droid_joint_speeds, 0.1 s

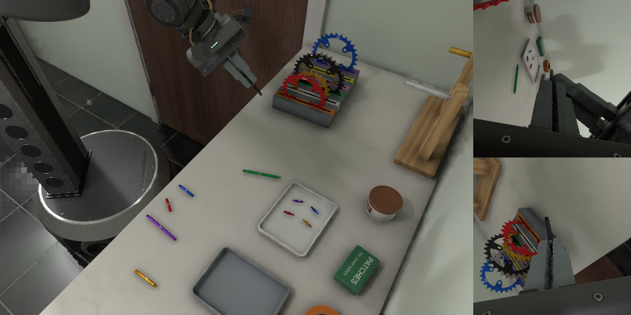R joints 93 47 -111 116 -64 -43 51, 582 -335 140, 61 -13 -78, -78 -26 -57, 5. L joints 70 -13 -120 60 22 -12 -24, 576 -298 138, 41 -89 -18, -25 -30 92, 3. Torso joints 761. Camera 527 -906 594, 3 63 -78, 100 -8 -3

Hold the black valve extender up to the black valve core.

[0.01, 0.00, 0.00, 0.00, -0.01, 0.01, 0.00, 1.00, 0.01, -0.03, -0.07, -0.04, 0.06, -0.01, -2.22, 1.00, -0.005]
